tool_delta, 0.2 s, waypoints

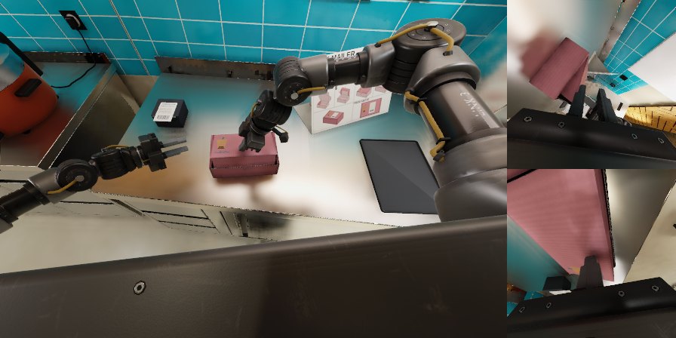R -38 519 388, -43 90 7, 0 9 -100, 0. L -241 509 391, 82 25 52, 2 -92 40, 22. Base. Camera 654, 0 86 50, 100 0 0

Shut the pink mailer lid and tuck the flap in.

R504504509 L545514476497512500514 B500500500
